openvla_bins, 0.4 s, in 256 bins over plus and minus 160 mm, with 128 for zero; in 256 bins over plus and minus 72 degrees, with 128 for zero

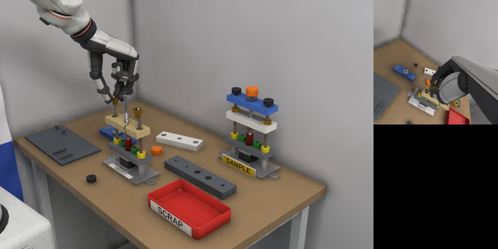R -193 -80 1223, 1 91 42, 74 -29 60, 12, tips 21 50 176, 34 84 178, 8 83 177, -14 58 81, -31 59 73. Base. Camera 651, -1 -91 -42

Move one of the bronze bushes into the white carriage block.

128 127 128 128 128 128 1 128 129 128 128 127 128 128 128 128 127 130 127 128 128 128 128 128 128
